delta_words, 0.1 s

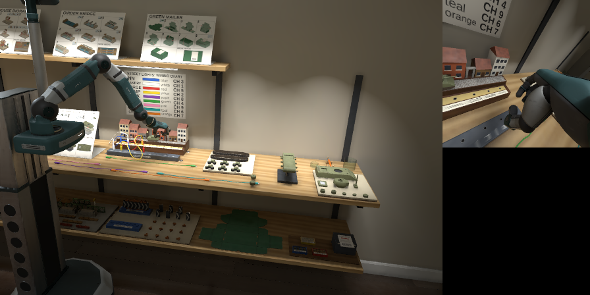R -337 675 1972, 1 95 33, 89 -15 42, 12, tips 17 28 106, 17 66 108, 7 44 74. Base. Camera 822, 1 35 94, 100 -4 0

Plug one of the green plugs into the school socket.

R right 55 down 19 near 26 tipnear 8 ccw 5 tipright 5 open 1t500499500i500500500m500500500 B500500500
